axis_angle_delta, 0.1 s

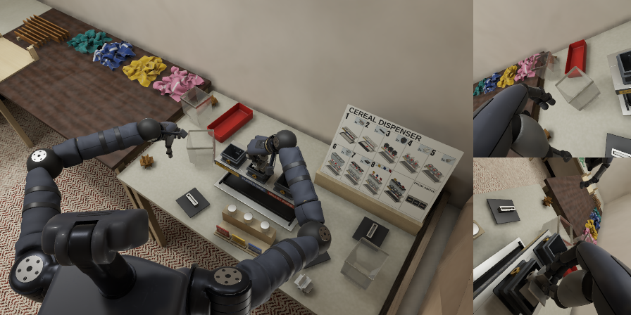R 648 -249 259, 27 -9 -96, 29 96 -1, 0, tips 16 40 124, 24 55 124, 8 51 125, -10 43 56, -22 42 51. L 651 69 308, 0 1 -100, -100 3 0, 77, tips 15 -1 124, 24 -92 126, 6 -93 126, -10 -40 66, -22 -39 59. Base. Camera -195 -320 1337, 61 11 -78, 12 -99 -5

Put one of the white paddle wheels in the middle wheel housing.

right position: -0.2 0.1 -0.4; rotation: -0.20 0.84 -0.50 0.1; thumb: 0.0 1.5 -0.6; index: -0.2 -0.5 -0.2; middle: -0.2 -1.0 -0.6; ring: 0.0 -0.1 0.0; little: 0.0 0.0 0.0
left position: 0.0 0.0 0.0; thumb: 0.0 0.0 0.0; index: 0.0 0.0 0.0; middle: 0.0 0.0 0.0; ring: 0.0 -0.1 -0.1; little: 0.0 0.0 -0.1
base: 0.0 0.0 0.0
